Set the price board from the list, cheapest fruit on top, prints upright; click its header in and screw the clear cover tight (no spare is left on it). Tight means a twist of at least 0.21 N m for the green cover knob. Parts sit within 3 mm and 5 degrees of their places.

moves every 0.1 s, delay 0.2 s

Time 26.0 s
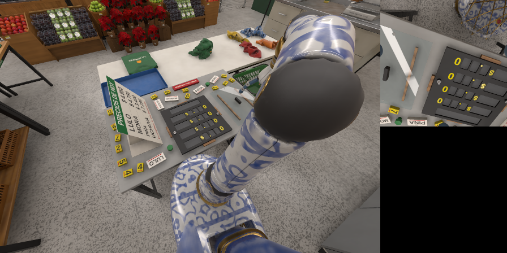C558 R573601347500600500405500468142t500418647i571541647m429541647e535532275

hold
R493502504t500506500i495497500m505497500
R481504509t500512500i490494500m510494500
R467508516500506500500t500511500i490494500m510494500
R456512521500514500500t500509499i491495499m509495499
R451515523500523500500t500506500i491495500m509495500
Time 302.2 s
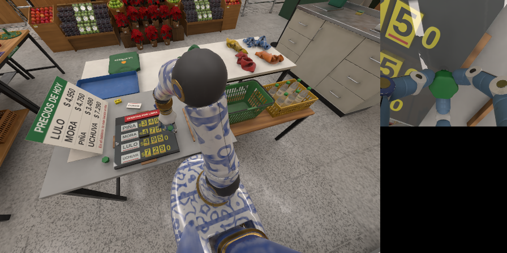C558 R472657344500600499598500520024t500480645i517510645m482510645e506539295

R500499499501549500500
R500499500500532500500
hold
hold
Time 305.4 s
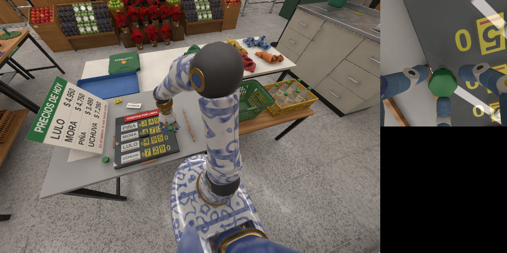C558 R472657344499600499408500539041t500472646i525514646m475514646e514539300

R500500501500444500500
R500500500500444500500
R500500500500444500500e511502509
R500500500500444500500
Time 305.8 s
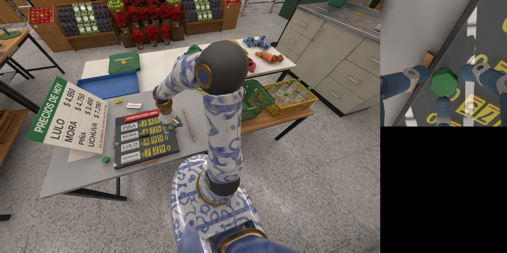C558 R472656344500600499409499458041t500472646i525514646m475514646e516539302

R501500500500444500500
R501500499500443500500
R500500500500443500500
R500500501500448500500
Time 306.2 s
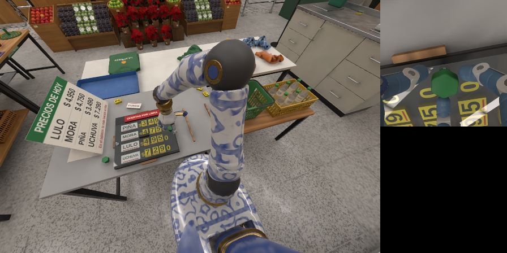C558 R472657344500600499470499405041t500472646i525514646m475514646e521540306

R500500500500467500500
hold
R500500500500498500500
hold
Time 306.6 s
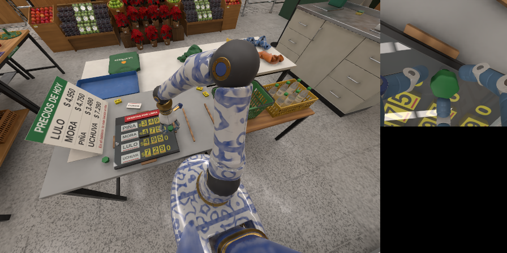C558 R472657344499600499530500405041t500472646i525514646m475514646e524541309

hold
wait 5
R501500500500502500500t500505500i496498500m505497500
R501500500500504500500t500510500i491495500m509495500
R500500500500508500500t500502499i497498499m504498499
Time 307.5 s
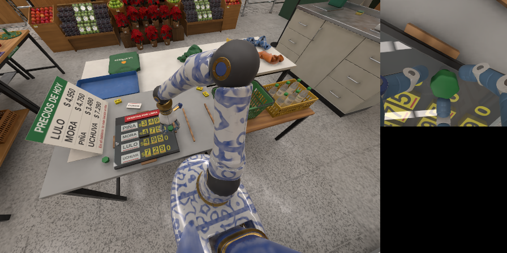C558 R472657344499600499530499405041t500472646i525514646m475514646e524542309

R499500500500514500500t500507497i490494496m510494495
R500500500500529500500t500511495i484491492m516490491
R500500500500544500500t500514494i481490490m519489489
R500499500500552500500i481491489m519488489
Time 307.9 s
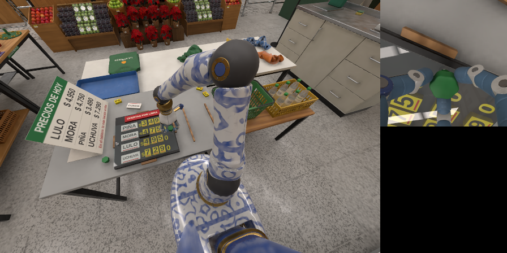C558 R472657344500600499518499402028t500478645i519511646m481511646e524541309

R500499500500553500500i481491490
R500499500500553500500
R500499500500553500500m517488490
R500499500500553500500i480492490
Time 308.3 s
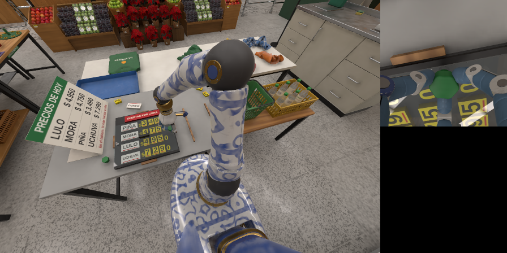C558 R472657344500600499450499413024t500481645i519509645m483511645e520540305

R500499500500553500500
R500499501500553500500
R499499501500553500500
R499499500500553500500
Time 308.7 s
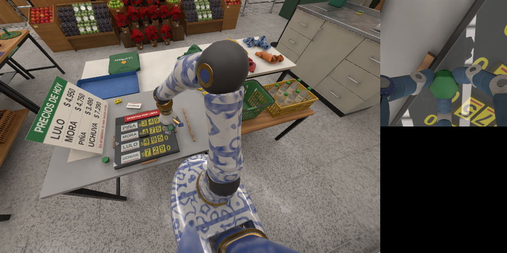C558 R472657344500600499404499473024t500480645i519509645m483511645e517539303

R500499500500553500500
R500498500501553500500t500513494i480494490
R500498501501553500500
R500499501500553501500
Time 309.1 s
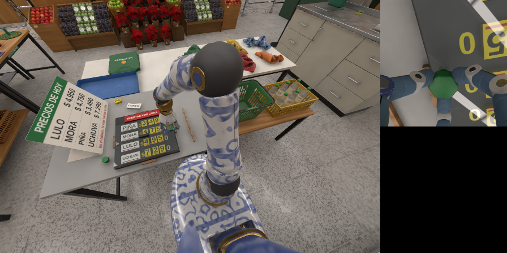C558 R472657344500600499413500549024t500480645i518508645m483510645e514539300

R500499501500553501500
R500498501500553500500
R500499500500553500500
R500499500500553500500
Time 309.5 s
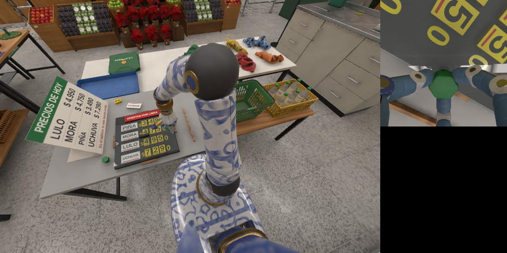C558 R472657344499600499472501596024t500480645i518509645m483510645e511539298

R500498501500553500500
R500499501500553500500
R500499500500553500500
R500499500500553500500
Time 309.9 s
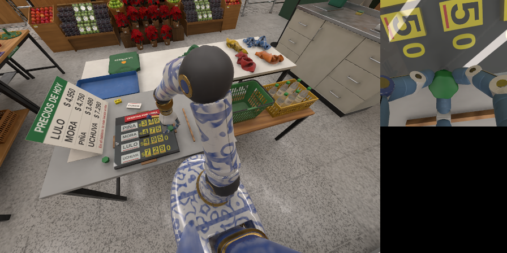C558 R472657344499600499548501588024t500480645i518509645m482510645e509539296

R500499500500553500500
R500499500500553500500
R500499500500553499500
R500499500500553499500t500510495i484496492m514489491
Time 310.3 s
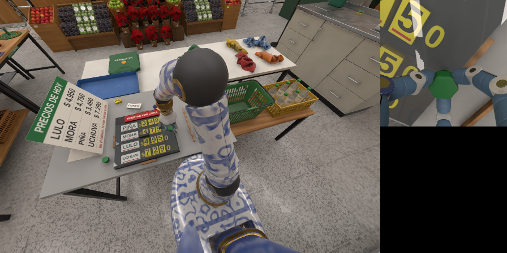C558 R472657344499600499596501529024t500480645i518509645m483510645e506539295

R500499500500550500500t500508497i486499494m511490494
R500499500500532500500t500509496i482499492m511487492
Rt500511495i479499491m512483491
R500500500500499500500t500513494i477499490m513481490
